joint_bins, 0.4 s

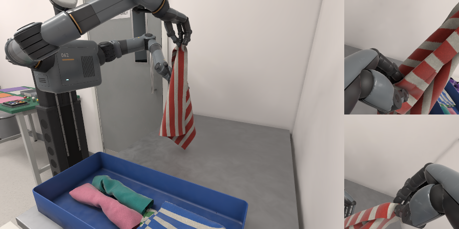R joints 87 38 -45 79 98 -62 -10, 648 80 1285, 13 31 -94, 33 88 33, 0, tips 17 43 121, 24 56 124, 6 56 123, -13 51 121. L joints 86 86 -102 119 128 7 40, 602 139 1059, 10 -89 -44, -99 -11 1, 0, tips 17 -44 121, 24 -58 124, 6 -57 123, -13 -54 121. Torso joints 689. Base. Camera 1004 -626 1260, -46 83 -32, 88 48 0

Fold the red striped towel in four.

131 143 114 151 111 140 169 0 128 128 128 128 128 128 128 128 128 128 128 128 140 133 127 124 121 99 127 0 128 128 128 128 128 128 128 128 128 128 128 128 126 128 128 128
